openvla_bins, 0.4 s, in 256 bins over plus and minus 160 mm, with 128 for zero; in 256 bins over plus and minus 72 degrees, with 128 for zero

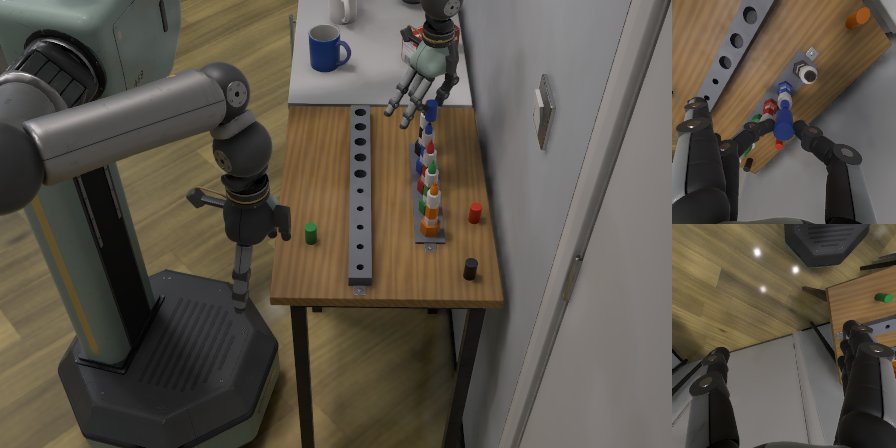R -119 61 1176, 1 69 73, 25 -70 66, 126, tips 0 -75 145, 23 74 147, 0 74 147, -23 74 147. L 191 -242 1557, 1 69 73, 84 -40 37, 19, tips 0 19 145, 23 -89 140, 0 -17 146, -23 -84 143. Base. Camera 1156, -1 -69 -73

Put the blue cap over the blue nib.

128 128 128 128 128 128 255 128 128 128 128 128 128 128 128 128 128 128 128 128 131 132 128 127 129 7 128 128 128 128 128 128 128 128 128 128 130 129 128 128 128
